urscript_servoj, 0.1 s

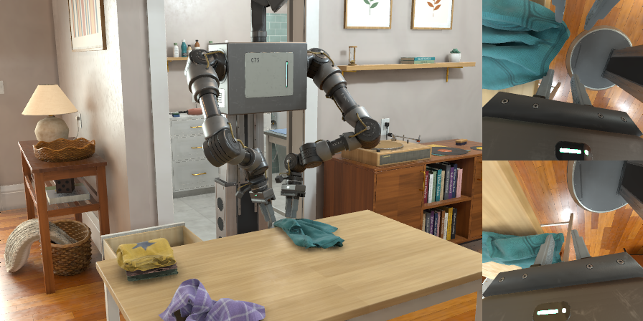R joints 49 11 -128 113 -35 -66 77, 212 -47 817, 20 24 -95, -98 0 -21, 34. L joints 48 13 -126 113 -33 -67 72, 209 51 816, 20 -24 -95, -98 0 -21, 34. Torso joints 916. Base. Camera 1830 -1005 1445, -87 45 -21, 46 89 -1
servoj([0.8598, 0.1897, -2.2282, 1.9728, -0.6135, -1.1546, 1.3385]) # right
rq_move(176) # right
servoj([0.8302, 0.2266, -2.2028, 1.9804, -0.5750, -1.1733, 1.2575]) # left
rq_move(177) # left
set_torso([0.916])
set_base([0.000, 0.000, 0.0000])

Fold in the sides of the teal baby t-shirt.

servoj([0.8467, 0.1949, -2.1837, 1.9858, -0.7023, -1.1588, 1.3859]) # right
servoj([0.8057, 0.2373, -2.1285, 1.9912, -0.7135, -1.1697, 1.3243]) # left
